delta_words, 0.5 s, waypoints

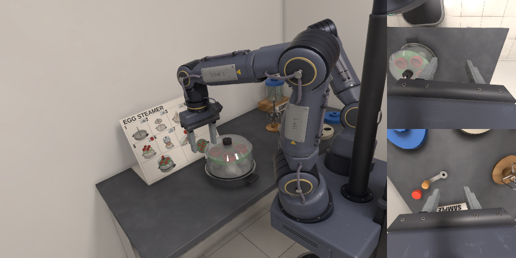R 480 575 1353, -2 100 4, -88 0 -48, 52. L -32 417 726, 0 100 0, -86 0 -51, 61. Camera 688, -7 44 89, 99 15 0

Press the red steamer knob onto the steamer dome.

R right 91 down 52 away 105 tipnear 2 cw 10 tipright 1 L right 1 tipaway 0
